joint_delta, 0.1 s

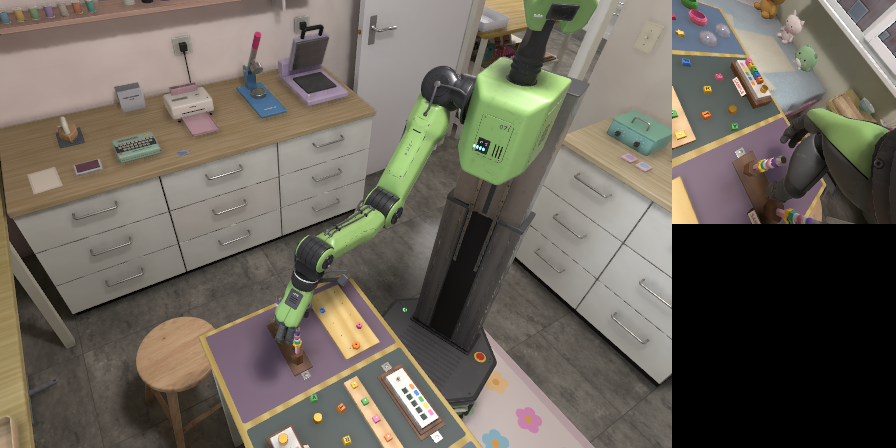R joints 33 2 73 -79 -9, 623 -192 950, -16 -11 -98, 98 10 -17, 65, tips 15 8 125, 24 88 125, 6 89 125, -10 40 66. Torso joints 832. Base. Camera 1085 235 1925, -58 -42 -70, -62 79 5

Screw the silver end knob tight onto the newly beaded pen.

R575485383450261477t500514500i500488500m500488500r500500500 B500500500
